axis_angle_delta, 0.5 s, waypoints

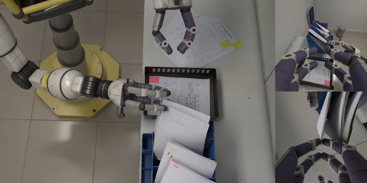R 740 270 1028, 61 74 27, -33 55 -77, 0, tips 30 -11 236, 29 15 236, -29 9 236, -29 -10 236. L 595 371 1155, 76 -21 -62, -27 -96 0, 25, tips 30 25 235, 29 -25 235, -29 -25 235, -29 26 234. Camera 1298 -55 2491, -39 15 -91, 36 93 0

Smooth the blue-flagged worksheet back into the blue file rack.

right position: 2.5 -0.8 -2.0; rotation: -0.42 -0.74 -0.52 3.8; gripper: 0.0; thumb: -0.1 1.6 -0.7; index: 0.0 -2.4 -1.0; middle: 0.0 -2.4 -1.1; ring: 0.0 2.4 -1.1
left position: 0.0 0.0 0.0; gripper: 2.6; thumb: 0.0 0.1 0.0; index: 0.0 0.0 0.0; middle: 0.0 0.0 0.0; ring: 0.0 0.1 0.0
